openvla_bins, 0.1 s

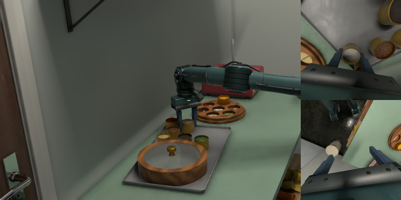R 691 -241 1721, 8 94 34, -97 15 -18, 110. L 147 94 1681, 8 94 34, -93 19 -30, 51. Base. Camera 705, -8 -94 -34

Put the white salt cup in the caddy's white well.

128 128 128 128 128 128 255 128 124 127 128 128 128 95 128 128 128
